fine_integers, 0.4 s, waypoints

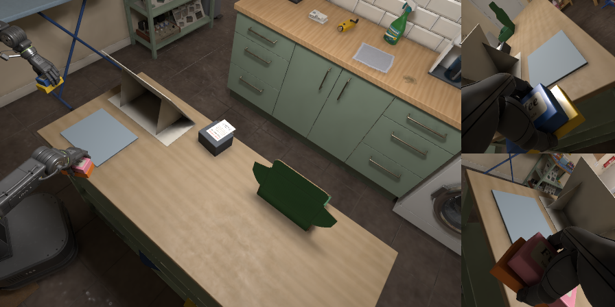R 453 -257 985, 2 0 -100, 57 82 1, 49, tips 13 6 105, 17 68 105, 4 68 105, -11 68 102, -23 74 92. L 451 238 981, 2 -1 -100, -58 82 -2, 50, tips 12 -8 105, 18 -70 105, 3 -70 106, -10 -71 102, -23 -66 92. Base. Camera 559 -979 1918, 37 46 -81, 86 -49 12
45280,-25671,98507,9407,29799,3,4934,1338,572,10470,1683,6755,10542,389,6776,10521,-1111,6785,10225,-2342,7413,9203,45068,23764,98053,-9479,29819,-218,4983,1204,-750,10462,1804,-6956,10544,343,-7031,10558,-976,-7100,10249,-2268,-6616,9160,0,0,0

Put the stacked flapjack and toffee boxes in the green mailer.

46496,-26075,97922,9468,29959,-63,3429,1304,2787,10200,1729,5530,10334,340,6089,10385,-1104,6510,10202,-2344,7424,9216,46269,23604,97571,-9517,29952,-80,3512,1297,-2952,10162,1715,-5761,10349,343,-6336,10366,-941,-6772,10236,-2270,-6598,9161,269,12156,-1747
